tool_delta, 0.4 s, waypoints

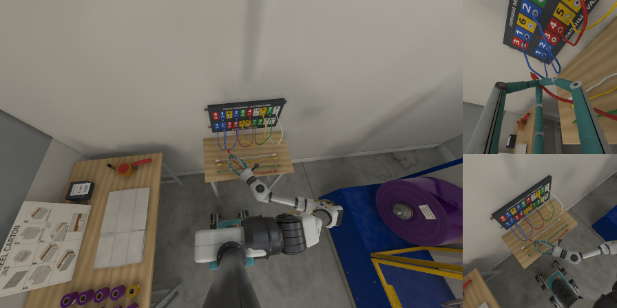R -5 921 445, -55 17 82, 3 98 -19, 1, tips 0 -8 199, 8 1 197, -5 0 196. Base. Camera 1137, 0 89 45, 100 0 0

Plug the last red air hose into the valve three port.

R519470513493534503509t500499501i480493490m517494492 B500500500
